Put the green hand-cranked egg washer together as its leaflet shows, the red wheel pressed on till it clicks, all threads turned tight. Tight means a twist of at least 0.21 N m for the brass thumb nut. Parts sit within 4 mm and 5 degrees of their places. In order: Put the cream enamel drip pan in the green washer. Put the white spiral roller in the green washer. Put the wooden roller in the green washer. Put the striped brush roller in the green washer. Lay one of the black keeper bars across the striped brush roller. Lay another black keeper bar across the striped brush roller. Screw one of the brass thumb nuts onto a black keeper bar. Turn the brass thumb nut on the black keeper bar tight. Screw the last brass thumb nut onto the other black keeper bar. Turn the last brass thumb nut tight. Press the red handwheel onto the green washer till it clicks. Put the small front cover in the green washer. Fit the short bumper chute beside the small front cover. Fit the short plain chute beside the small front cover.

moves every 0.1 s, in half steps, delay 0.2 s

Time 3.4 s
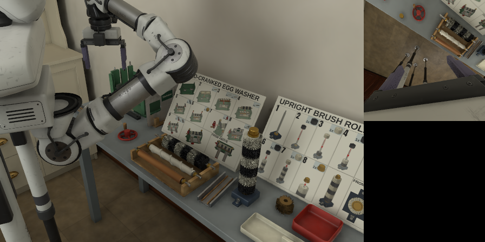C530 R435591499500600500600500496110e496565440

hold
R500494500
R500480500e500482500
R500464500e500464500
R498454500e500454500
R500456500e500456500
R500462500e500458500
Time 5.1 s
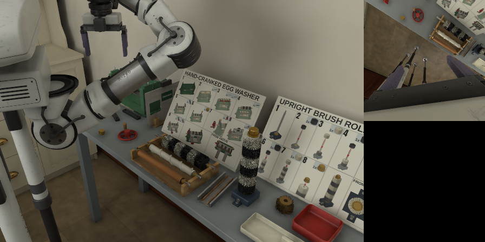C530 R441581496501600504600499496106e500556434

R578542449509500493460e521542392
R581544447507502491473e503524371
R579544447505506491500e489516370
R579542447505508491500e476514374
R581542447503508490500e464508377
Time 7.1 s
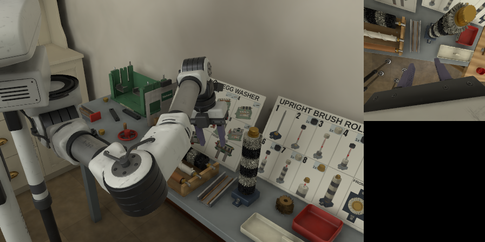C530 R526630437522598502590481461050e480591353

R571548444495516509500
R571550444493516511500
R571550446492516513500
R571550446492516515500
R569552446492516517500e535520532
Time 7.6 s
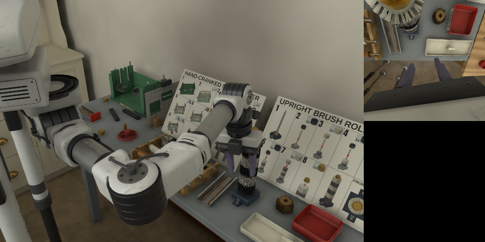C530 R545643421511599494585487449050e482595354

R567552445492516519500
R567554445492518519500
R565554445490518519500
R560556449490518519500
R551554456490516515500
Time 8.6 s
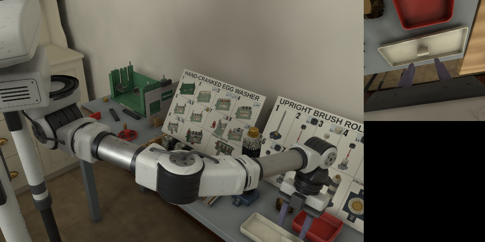C530 R572670397482597482571501429050e499605375

hold
hold
R500498500
hold
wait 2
R500510502
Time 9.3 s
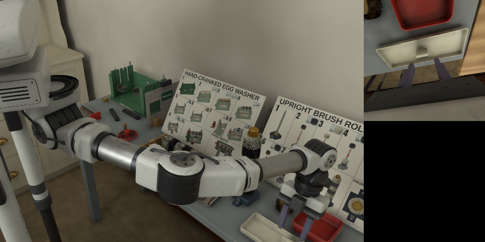C530 R573670397482597482571500429050e499605375

R500522504
R498540504
R496552504498500502500
R492552499
R493542495
R495528493
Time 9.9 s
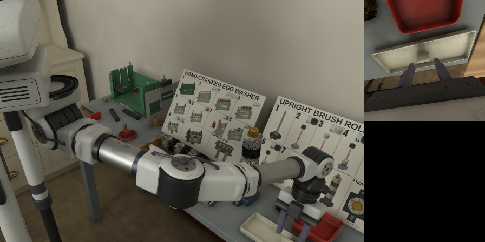C530 R572679398481596481571500429050e499610377

R496514498
R498506500
R500502500
hold
hold
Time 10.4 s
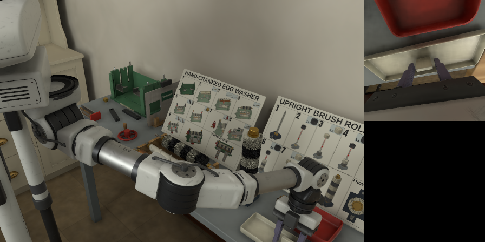C530 R571685397481596481571500429050e498612376

R500500500500500500471
hold
hold
hold
hold
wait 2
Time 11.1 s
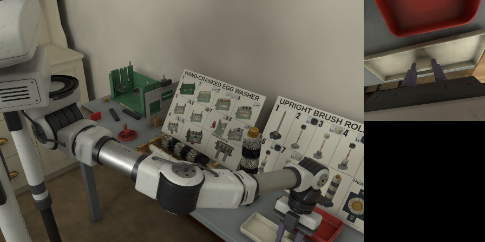C530 R571685397481596481571500429036e498612376

hold
R500484500
R500464500
R495434495502496498500
R489412493504490498500
R485400492506482499500
R480398496508476497500e474458461
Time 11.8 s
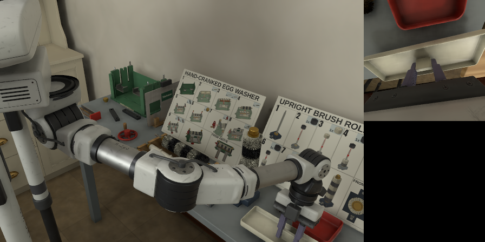C530 R570672396483597482573500432036e496605372

R477398503509470493500
R477400511509466491500
R477402524510460487500
R476404533510456485500
R475408543508452483500
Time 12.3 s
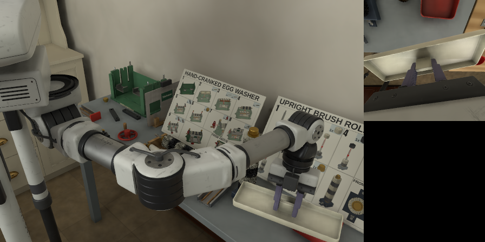C530 R564645398496599486590498457036e488593361

R476412552506448483500
R475420562504444482500
R474426569502442482500
R475432578500440482500
R474438582498440484500
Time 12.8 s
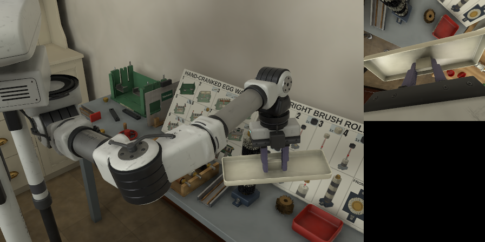C530 R557622413517598494598483506036e481584356

R476446588495440487500e516488518
R475452592493440489500
R475460596491440491500
R475464598491440495500
R477468598490442497500
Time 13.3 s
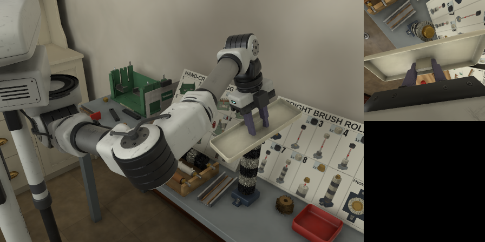C530 R550608437530595503576474559036e486579361

R478472600490442497500
R478480602490442499500
R480482604490442501500
R482486605490442501500
R482490605490442501500
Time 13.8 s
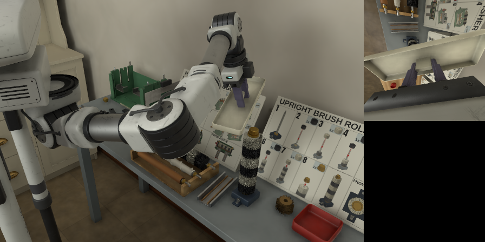C530 R543601465527596510533481593036e496574378

R484494603490444499500
R486498605492444499500
R490500606492444499500
R492504604492446499500
R496508604492448497500
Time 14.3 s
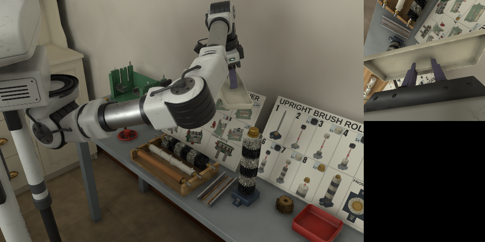C530 R539600493520597514480490597036e505572401

R502512605493448495500
R508516604495450493500
R515520598495456491500
R522522587497468492500
R526524571499482494500
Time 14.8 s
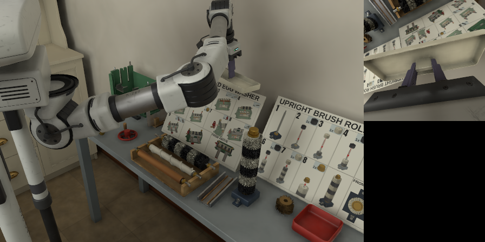C530 R540604521517597516437498578036e508574428

R525520549500492498500
R519514526
R511506509
hold
hold
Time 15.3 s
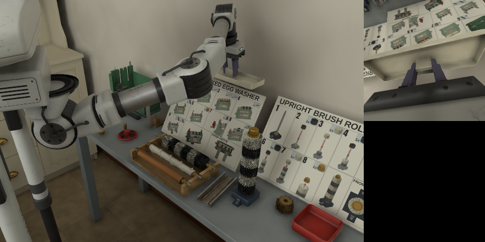C530 R545609533518597517430500572036e507576440

hold
B500501500
B499503500
B497506500
B495510500
B493514500
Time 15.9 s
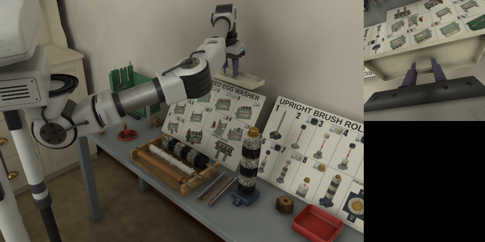C530 R545609534518597517430500572036e506576441

B491517500
B490520500
B489522500
B488525500
B486528500
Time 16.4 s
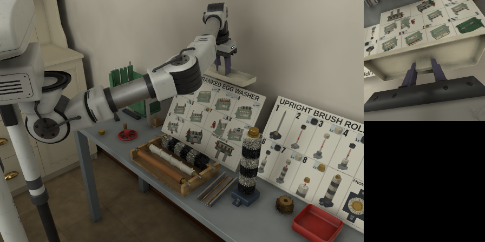C530 R537609542518597517430500572036e498576449

B484531500
B483534501
B483536501
B482538500
B481539500
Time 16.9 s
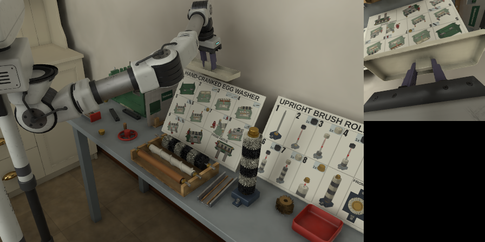C530 R523609556518597518430500572036e485576463

B480541500
B479542500
B478543500
B478544500
B478545500
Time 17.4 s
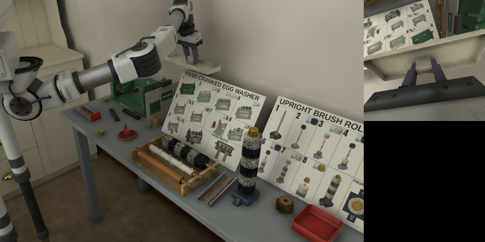C530 R506609574518597517430500572036e467576480

B478545500
B478545501
B478545501
B478544500
B478544500
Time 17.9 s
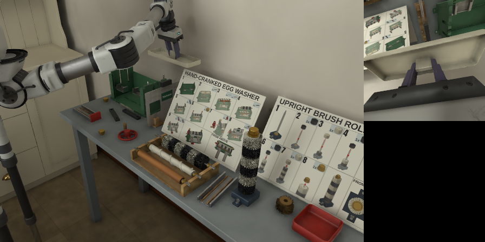C530 R486609593518597517430500572036e448576500

B479543500
B480541500
B480540500
B481538500
B482536500
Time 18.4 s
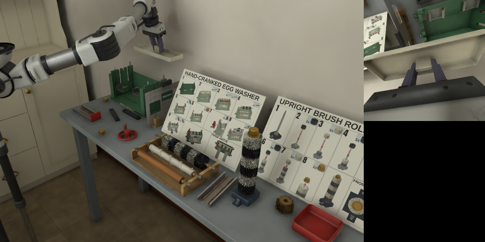C530 R468609612518597517430500572036e430576518

B483534500
B484532500
B486529501
B487526501
B488524500
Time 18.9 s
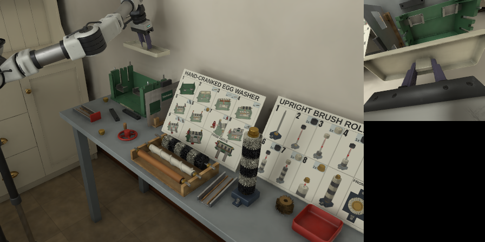C530 R454609626518597517430500572036e416576533

B490521500
B492517500
B493514500
B494511500
B496508500
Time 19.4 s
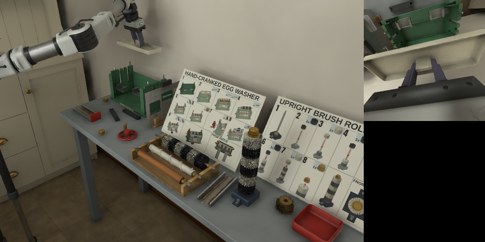C530 R446609635518597517430500571036e407576541

hold
hold
hold
hold
hold
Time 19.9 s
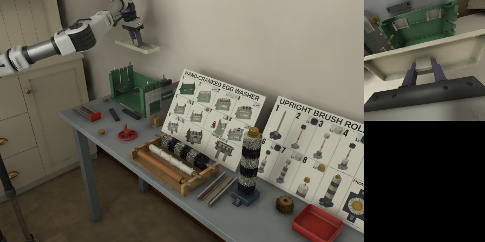C530 R444609636518597518430500572036e406576543

hold
hold
R502506500502500498500
R502518500502500496500
R504542500
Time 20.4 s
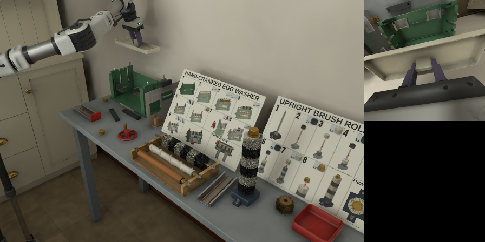C530 R444609636518597518430500571036e406576542

R502564500
R502582500500500502500
R500588500
R500580500
R500566498
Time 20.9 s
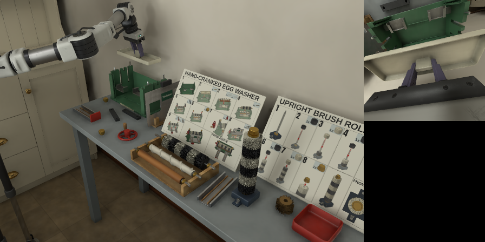C530 R445628636519597518430500572036e408585539

R498544500
R498526500
R500512500
hold
hold
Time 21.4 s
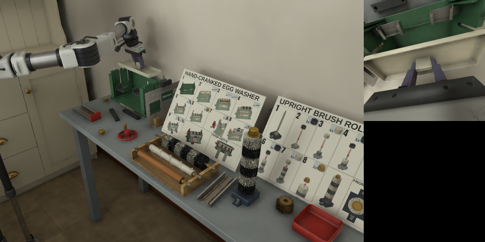C530 R445639636519597518430500572036e409591538

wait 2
R500508498
R500522498
R502542498
R502560498
R500570498
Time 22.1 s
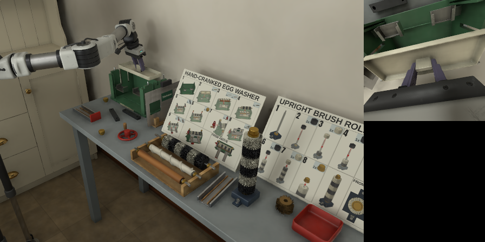C530 R445644636519597518430500572036e409593538

R500572500
R498572500
R498572500
R500568500
R500564500e497540506
